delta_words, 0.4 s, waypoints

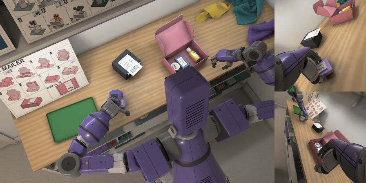R 426 1197 603, 0 100 0, -93 0 37, 31, tips 15 24 124, 23 70 125, 6 70 125, -10 40 67. L -86 1344 459, 0 100 -1, -12 -1 -99, 42, tips 15 -18 124, 24 -76 125, 6 -75 125, -10 -40 62. Base. Camera 1367, 1 93 36, 100 -1 0

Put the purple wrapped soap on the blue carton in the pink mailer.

R right 0 open 1t500500500m500500500r500500500 L right 9 up 86 away 7 cw 1 close 15t502469491i499516496m500516496r500499496 B500500500
